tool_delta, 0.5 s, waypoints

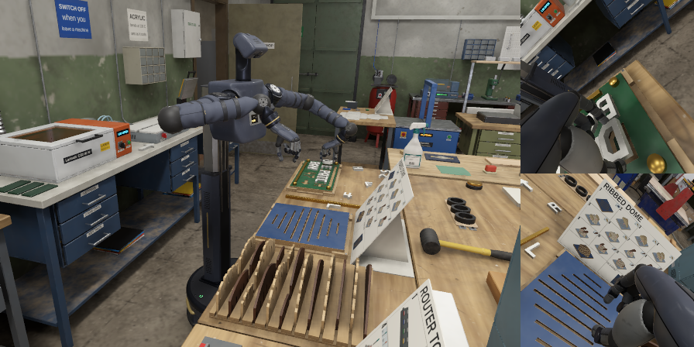R 111 382 1297, 0 100 0, 98 0 -21, 19, tips 15 23 125, 15 71 125, 6 44 74, -10 40 66, -21 39 59. L 400 597 2010, -2 100 1, 96 2 -27, 34, tips 15 -13 124, 15 -79 125, 6 -45 63, -10 -42 56, -22 -42 51. Base. Camera 653, 1 32 95, 100 -2 0

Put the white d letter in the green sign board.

R500500500500500500501t500499499i500500500m500500500r500500500l500500500 L499499511499499499485t501491499i501509499m500500500r500501501l500500500 B500500500
